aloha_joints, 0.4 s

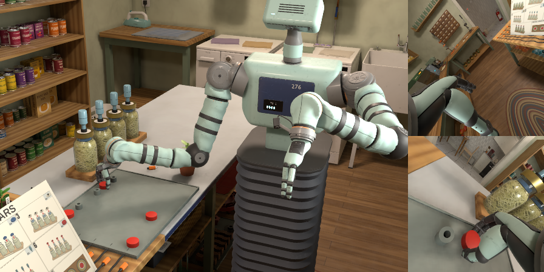R joints 21 7 61 91 -11 -104 91, 256 -625 24, 0 -1 -100, -50 -87 1, 35, tips 13 15 104, 18 63 105, 4 62 105. L joints 71 39 -41 98 85 -118 96, 555 109 322, 0 0 -100, -100 0 0, 81, tips 13 10 103, 18 -89 104, 3 -90 105. Torso joints 311. Base. Camera 1640 263 901, -87 -31 -39, -34 94 2
[1.236, 0.682, -0.720, 1.707, 1.490, -2.067, 1.675, 1.00, 0.013, 0.010, 0.103, 0.018, -0.089, 0.104, 0.003, -0.090, 0.105, 0.361, 0.126, 1.073, 1.582, -0.189, -1.813, 1.590, 0.43, 0.013, 0.015, 0.104, 0.018, 0.063, 0.105, 0.004, 0.062, 0.105, 0.311, 0.000, 0.000, 0.000]

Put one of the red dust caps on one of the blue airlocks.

[1.236, 0.681, -0.720, 1.707, 1.490, -2.067, 1.675, 1.00, 0.013, 0.010, 0.103, 0.018, -0.089, 0.104, 0.003, -0.090, 0.105, 0.449, 0.157, 1.118, 1.753, -0.146, -2.021, 1.508, 0.23, 0.013, 0.024, 0.103, 0.018, 0.056, 0.104, 0.004, 0.060, 0.105, 0.311, 0.000, 0.000, 0.000]
